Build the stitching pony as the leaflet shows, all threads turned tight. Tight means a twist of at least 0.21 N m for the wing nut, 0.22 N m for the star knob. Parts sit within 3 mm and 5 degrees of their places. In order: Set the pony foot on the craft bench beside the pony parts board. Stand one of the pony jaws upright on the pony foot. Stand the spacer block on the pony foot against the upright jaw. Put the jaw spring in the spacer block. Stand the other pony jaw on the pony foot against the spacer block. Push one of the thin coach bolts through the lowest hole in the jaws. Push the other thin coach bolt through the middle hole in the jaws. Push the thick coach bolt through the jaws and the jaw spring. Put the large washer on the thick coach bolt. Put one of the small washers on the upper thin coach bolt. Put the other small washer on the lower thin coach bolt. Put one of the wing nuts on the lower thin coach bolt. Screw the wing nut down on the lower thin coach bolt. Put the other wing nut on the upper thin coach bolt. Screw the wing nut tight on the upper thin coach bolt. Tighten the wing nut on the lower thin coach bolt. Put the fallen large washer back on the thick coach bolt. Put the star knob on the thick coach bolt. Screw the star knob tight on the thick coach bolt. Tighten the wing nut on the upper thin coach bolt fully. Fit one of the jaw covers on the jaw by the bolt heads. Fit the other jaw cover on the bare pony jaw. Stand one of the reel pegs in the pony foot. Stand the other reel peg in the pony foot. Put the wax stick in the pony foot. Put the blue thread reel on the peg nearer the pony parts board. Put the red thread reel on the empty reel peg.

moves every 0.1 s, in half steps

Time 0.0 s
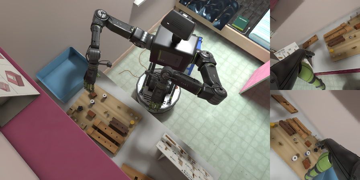C569 R437760362500600501465501406096t515488623i521606624m504606625r487607622l472604602e445716461 L531753333499600501536500593096t515512623i521394624m504394625r487393622l472396602e613717329

R503498500 L503498500
R503492500 L503494500
R501480502e498486501 L504482502e498484501
R503466503e498470501 L503466503e497466500
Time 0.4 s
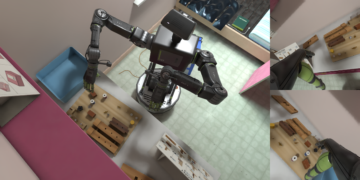C569 R437757362501600501465501406096t515488623i521606624m504606625r487607622l472604602e445715460 L532751333500600501536499593096t515512623i521394624m504394625r487393622l472396602e613715329

R504452502e498458501 L501454502e498456501
R503446500e502454499 L503448500e498454501
R503446500e502454499 L503448500e498454501
R503454500e500458500 L504452502e498456501
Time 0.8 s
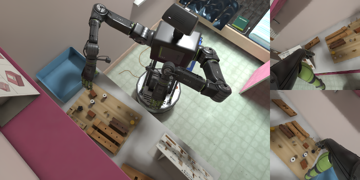C569 R437746362501600501465501406096t515488623i521606624m504606625r487607622l472604602e446705460 L531740333500600501536499593096t515512623i521394624m504394625r487393622l472396602e613705329

R503460503e498462501 L503460503e497460500
R503456503e500460500 L501456502e497458500
R503454500e500458500 L503456500e498458501
R503458500e500460500 L504458502e500460500
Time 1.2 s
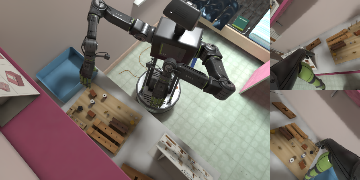C569 R437737362501600501465501406096t515488623i521606624m504606625r487607622l472604602e446696460 L531731333500600501536499593096t515512623i521394624m504394625r487393622l472396602e613696329

R504462502e498462501 L504462502e499462498
R504468502e497466503 L503470500e497464497
R501482502e497480500 L503484500
hold
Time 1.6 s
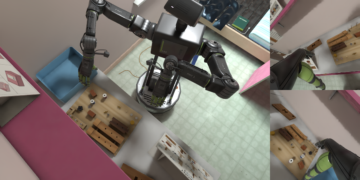C569 R437733362501600501465501406096t515488623i521606624m504606625r487607622l472604602e445689461 L531726332500600501536499593096t515512623i521394624m504394625r487393622l472396602e613689329

hold
hold
hold
R504496502
Ri499500500m500496500
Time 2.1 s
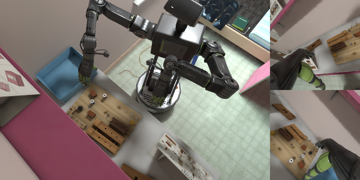C569 R437733362501600501465501406096t515488623i521606624m504606625r487607622l472604602e445689461 L531726333500600501536499593096t515512623i521394624m504394625r487393622l472396602e613690329

Ri497500500m500476497r500484501l500495502
Ri496500500m501449480r500456492l502471507
Ri495500500m502445456r502438465l506442491
Rm502465456r503452448l507441463
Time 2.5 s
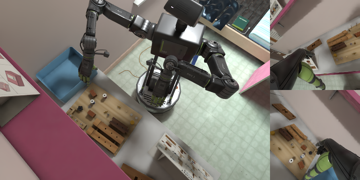C569 R437733362501600501465501406078t515488623i517605624m505556605r488562612l474573608e445689461 L531726332500600501536499593096t515512623i521394624m504394625r487393622l472396602e613689329

Rm501487473r503477457l505466455
Rr501496479l501493468
Rm500499495l500501487
Rr500501496l501500495
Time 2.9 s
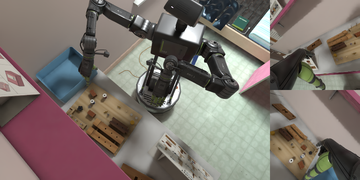C569 R437733362501600501465501406072t515488623i515605624m506544578r490540569l478539563e445689461 L531726333500600501536499593096t515512623i521394624m504394625r487393622l472396602e613689329

Rl500500497
Rr500500498l500500498
Rr500500499
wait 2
R504504505493500495500t500502501i500496501
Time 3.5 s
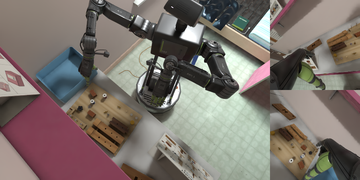C569 R437733362501600501465501406072t515488623i515605624m506544575r490540566l479539559e445689461 L531726333500600501536499593096t515512623i521394624m504394625r487393622l472396602e613689329

R504512507487502490500t500512502i500483502
R503522510480502486500t500512501i500483501
R505530506477504483500t500513500i500487500
R506544492477506480500t500508500i500496500
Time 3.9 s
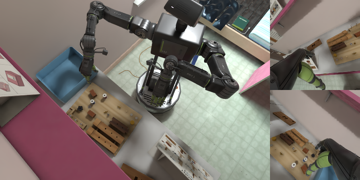C569 R438737363511599487462492408052t515499626i515588625m506544575r490540566l479539559e442708466 L531726333500600501536499593096t515512623i521394624m504394625r487393622l472396602e613689329

R506552476482508482500i500494500
R501546470491506487500t500503498
R495534470499506493500t500498500i500498500
R492522472500506497500t500511500i500489499m500500498r500500498l500500499e509384479
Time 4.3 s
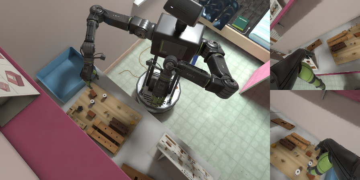C569 R438747357520596479457489410043t515505624i515583625m506544575r490540566l479539559e441708465 L531726332500600501536499593096t515512623i521394624m504394625r487393622l472396602e613690329

R494524468502506496500t500505500i500499500m500499500r499500500l501500500e506418461
R488524455505506496500t500503500i500501500e507422434
R482528439510506497500t500501500m500500501r500500501l500500501e507428407
R485524436512506498500e508450404
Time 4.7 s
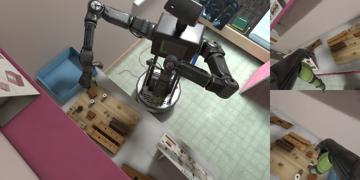C569 R435754347522596482453495412038t515510625i515582625m506543574r490540566l479539559e443691451 L531726333500600501536499593096t515512623i521394624m504394625r487393622l472396602e613690329

R490516445510504499500
R496504467507502499500
R501498489
R503496500
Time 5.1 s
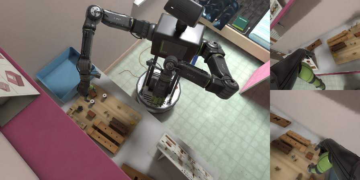C569 R433757339523597488451500413037t515511625i515582625m506544574r490540566l479539560e444688440 L532726332500600501536499593096t515512623i521394624m504394625r487393622l472396602e613689329

hold
hold
hold
hold
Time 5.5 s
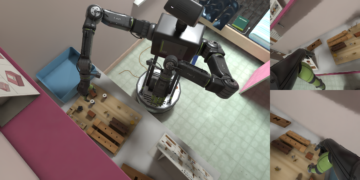C569 R433757339523597487451500413037t515511625i515582625m506544574r490540566l479539560e444688440 L531726333500600501536499593096t515512623i521394624m504394625r487393622l472396602e613689329

R506494500
hold
hold
hold
hold
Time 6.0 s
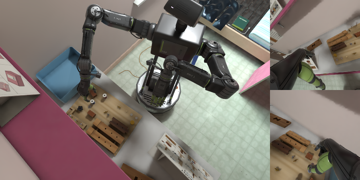C569 R433756339523597487451500413037t515511625i515582625m506544574r490540566l479539560e444687440 L532726333500600501536499593096t515512623i521394624m504394625r487393622l472396602e613689329

Re495510504
Re489526509
R503498503e485540513
Re483546511
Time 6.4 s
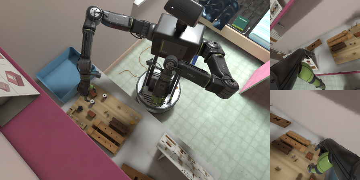C569 R433756339523597487451500413037t515511625i515582625m506544574r490540566l479539560e442692441 L532726332500600501536499593096t515512623i521394624m504394625r487393622l472396602e613690329

Re487542509
Re490536506
Re490540503
R501496502e491538505
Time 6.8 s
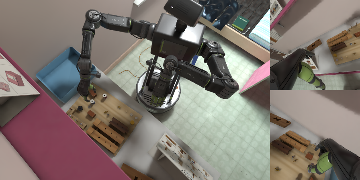C569 R433756339523597487451500413037t515511625i515582625m506544574r490540566l479539560e439701443 L531726333500600501536499593096t515512623i521394624m504394625r487393622l472396602e613689329

Re494530505
R501496502498500501500e495526504
Re495530504
hold
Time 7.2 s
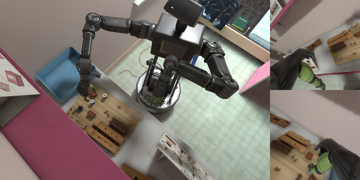C569 R433756339522597487451499413037t515511625i515582625m506544574r490540566l479539560e438707444 L531726333500600501536499593096t515512623i521394624m504394625r487393622l472396602e613690329

hold
hold
B501502500
B504507501
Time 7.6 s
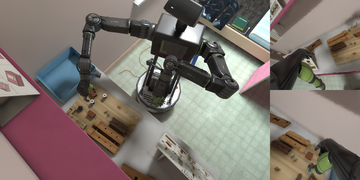C569 R433756339522597487451499413037t515511625i515582625m506544574r490540566l479539560e438708444 L532726332500600501536499593096t515512623i521394624m504394625r487393622l472396602e613690329

B509516502
B515526502
B520534503
B524542504
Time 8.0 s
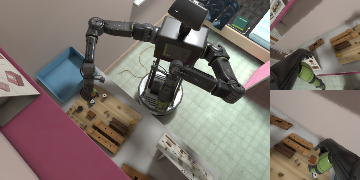C569 R441756329523597487452499412037t515511625i515582625m506544574r490540566l479539560e445708433 L540726323500600500535500594096t515512623i521394624m504394625r487393622l472396602e622690320

B527548505
B529553505
B531555505
B533558505
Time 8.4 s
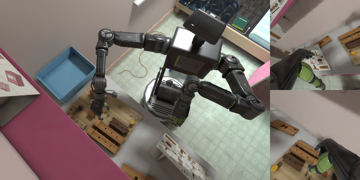C569 R459756307523597487453500412037t515511625i515582625m506544574r490540566l479539560e462708412 L558726303500600501534499594096t515512623i521394624m504394625r487393622l472396602e640690301

B533559506
B532558506
B532556505
B530552504
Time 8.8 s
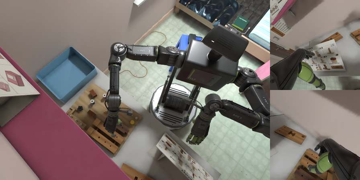C569 R480756283523597488455500411037t515511625i515582625m506544574r490540566l479539560e481708388 L579726280499600501532499595096t515512623i521394624m504394625r487393622l472396602e660690280

B526546504
B523540504
B519533504
B514525503
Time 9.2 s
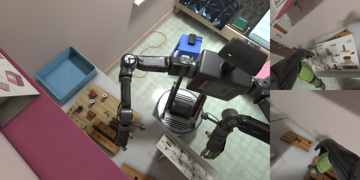C569 R495756266523597488456500410037t515511625i515582625m506544574r490540566l479539560e494708372 L594726264499600501531499595096t515512623i521394624m504394625r487393622l472396602e675689265

B509516501
B504507500
hold
hold
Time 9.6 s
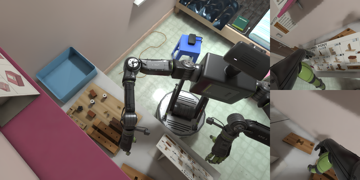C569 R499756262523597488456499410037t515511625i515582625m506544574r490540566l479539560e498708368 L597726261499600501531499595096t515512623i521394624m504394625r487393622l472396602e678689262

B500500500
Re504480495
Re505468494
R506494498e506466495
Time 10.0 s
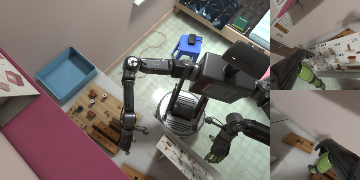C569 R498756262523597488456500410037t515511625i515582625m506544574r490540566l479539560e498705367 L597726261500600501531499595096t515512623i521394624m504394625r487393622l472396602e679690262

R504498502e508466497
Re509466496
Re511462491
Re513458490
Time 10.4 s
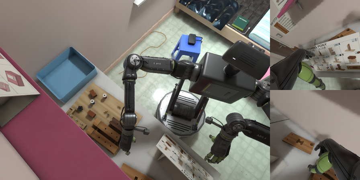C569 R498756263523597488456500410037t515511625i515582625m506544574r490540566l479539560e500697366 L597726261500600501531499595096t515512623i521394624m504394625r487393622l472396602e679690262

R506496501e515456486
Re516456485
Re519456483
R504498502500498500500e521458481
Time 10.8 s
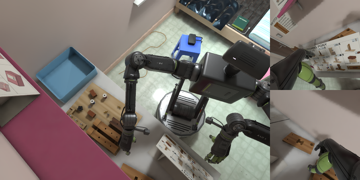C569 R498756262523597488456499410037t515511625i515582625m506544574r490540566l479539560e504687363 L597726261499600501531499595096t515512623i521394624m504394625r487393622l472396602e679690262

Re521460479
R503496500500500500500e521464479
R503496500e521466479
Re521470481
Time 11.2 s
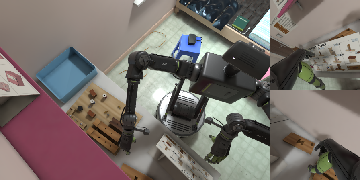C569 R498756262523597488456500410037t515511625i515582625m506544574r490540566l479539560e508679359 L597726261500600501531499595096t515512623i521394624m504394625r487393622l472396602e679690262

Re520474480
R502500503499500498500e513484487
R501506512492498493500e488514517
R500514523484496489500e463548551
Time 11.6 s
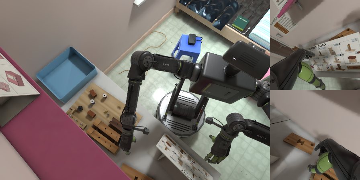C569 R498757263525596486456498410037t515511625i515582625m506544574r490540566l479539560e510676359 L597726261499600501531499595096t515512623i521394624m504394625r487393622l472396602e679689262

R497520532477496483500
R498522537471496479500
R501520537469496479500
R503514533470494480500
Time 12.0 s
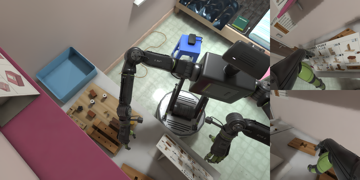C569 R498762270538587468458486410037t515511625i515582625m506544574r490540566l479539560e500697377 L597726261500600501531499595096t515512623i521394624m504394625r487393622l472396602e679690262

R505510529471494479500
R507504525471496479500
R510496520469496479500e514634547
R515490509471494479500e518616527
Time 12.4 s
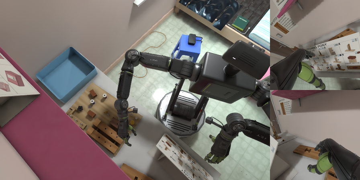C569 R499762274552571452458473414037t515511625i515582625m506544574r490540566l479539560e500726391 L597726261499600501531499595096t515512623i521394624m504394625r487393622l472396602e679690262

R519488485481496485500
R522490460488498491500
R521488449491498495500e500544457
R519500443500500500500e501550446
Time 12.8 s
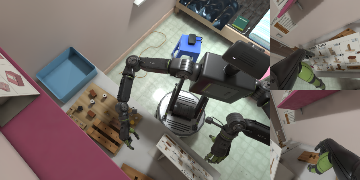C569 R503760267559561446457467416037t515511625i515582625m506544574r490540566l479539560e501738386 L597726261500600501531499595096t515512623i521394624m504394625r487393622l472396602e679690262

R517512437509502505500e501542436
R515518431513504510500e503536425
R514532423519506515500e506530412
R514546416525506519500
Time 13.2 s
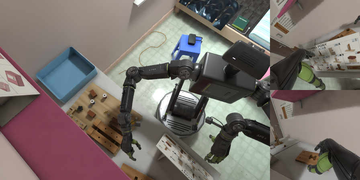C569 R506766252554569452458473413037t515511625i515582625m506544574r490540566l479539560e502747370 L597726261500600501531500595096t515512623i521394624m504394625r487393622l472396602e679690262

R514556416529506521500
R512564420530508522500
R511570426528508524500
R510574431527506522500
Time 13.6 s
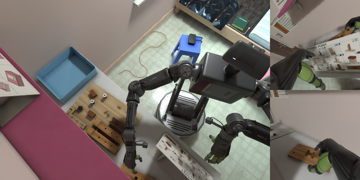C569 R508781234540585467458486410037t515511625i515582625m506544574r490540566l479539560e507751347 L597726261500600501531499595096t515512623i521394624m504394625r487393622l472396602e679690262

R510578434529506521500
R511578439529506521500
R509566450523506517500
R508550464517504515500
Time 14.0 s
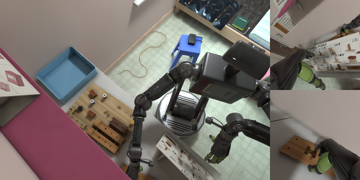C569 R510798221527595485457498410037t515511625i515582625m506544574r490540566l479539560e517751327 L597726261500600501531499595096t515512623i521394624m504394625r487393622l472396602e679689262

R503528485509504508500
R503508498502502503500
hold
hold
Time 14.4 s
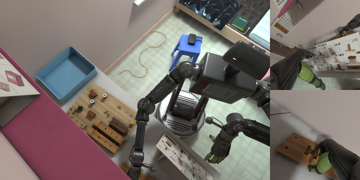C569 R510802219524596488456500410037t515511625i515582625m506544574r490540566l479539560e521751322 L597726261500600501531499595096t515512623i521394624m504394625r487393622l472396602e678689262

R508514504501500502500
R515528503
R514530502
R508526504
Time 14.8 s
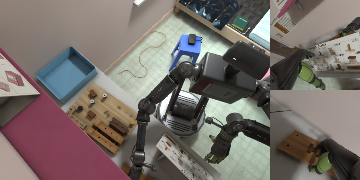C569 R511807220523597489455500410037t515511625i515582625m506544574r490540566l479539560e522753322 L597726261500600501531499595096t515512623i521394624m504394625r487393622l472396602e678689262

R505522504
R504518502502500499500
R503508500
hold
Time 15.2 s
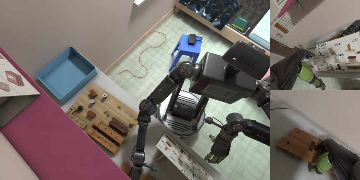C569 R512811220524597490456501410037t515511625i515582625m506544574r490540566l479539560e523754321 L597726261500600501531499595096t515512623i521394624m504394625r487393622l472396602e678689262

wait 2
R502498503
R502498503
R501498504
hold
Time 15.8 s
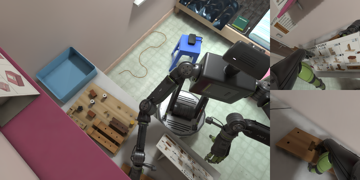C569 R512811220524597490456501410037t515511625i515582625m506544574r490540566l479539560e523754321 L597726261500600501531499595096t515512623i521394624m504394625r487393622l472396602e678689262

hold
hold
Rt500505500i500495500
hold
Rt500505500i500495500
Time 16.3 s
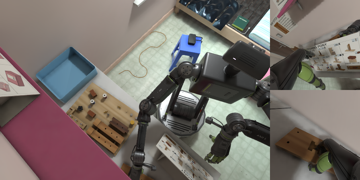C569 R511811220524597490456501410032t515515625i515579625m506544574r490540566l479539560e523754322 L597726261500600501531499595096t515512623i521394624m504394625r487393622l472396602e678689262

Rt500504500i500501500
Rt500504500i500501500
Rt500504500
Rt500505500
Rt500501500
Rt500514497i501485498m500500498r500500499l500500499
Rt502528492i503471494m500500497r500500497l501500497
Rt504539485i505461488m500500497
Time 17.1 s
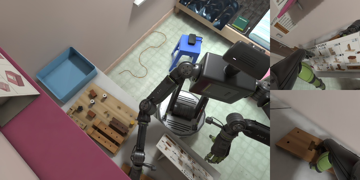C569 R512811220524597490456501410025t515521625i515578625m506544573r490540565l479539559e523754322 L597726261500600501531499595096t515512623i521394624m504394625r487393622l472396602e678689262

Rm500500497r500500497l501501497
R504490502t504539485i504461487m500500497r500500497l501500497
R506480501t502538485m500500497r500500497
R501468502498498501500i501460486m500500497r500500497l500500498
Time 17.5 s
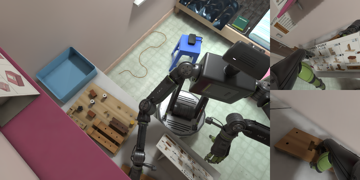C569 R512811220523597490456502410024t514523624i513578625m506544569r490540561l479539555e523754322 L597726261500600501531499595096t515512623i521394624m504394625r487393622l472396602e678689262

R501454502
R504438502m500500497r500501497l500500498
R504418502
R505412514t510536486i495459485m500500497l500501498e473468511
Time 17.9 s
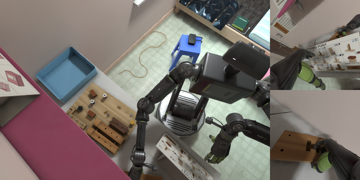C569 R512799220523597490456501410021t509525623i526578626m506544566r491540558l479539553e520751323 L597726261500600501531499595096t515512623i521394624m504394625r487393622l472396602e679689262

R513420533t513536486i495459484r499501498e463476531
R515438546t514536486m500501498e464488542
R514456545e472494536
R512470531i505460487r500502499l500501499e484496525
